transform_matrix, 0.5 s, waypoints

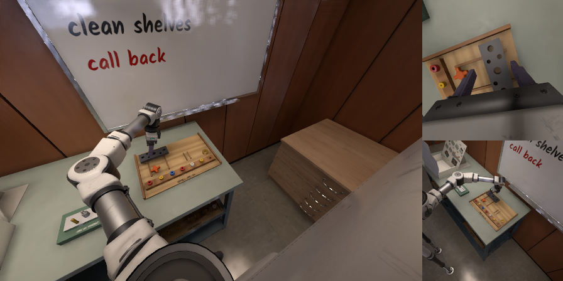R 873 0 85, -2 34 -94, 100 -8 -4, 76. Base. Camera 243 -40 636, 65 -35 -68, -48 -88 0
matrix: 0.086 0.996 -0.017 0.873 0.939 -0.075 0.336 0.000 0.333 -0.045 -0.942 0.085; gripper: 0.076
base: 0.000 0.000 0.000

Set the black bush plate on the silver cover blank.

matrix: -0.011 1.000 -0.006 0.879 0.936 0.013 0.351 -0.009 0.351 -0.002 -0.936 0.068
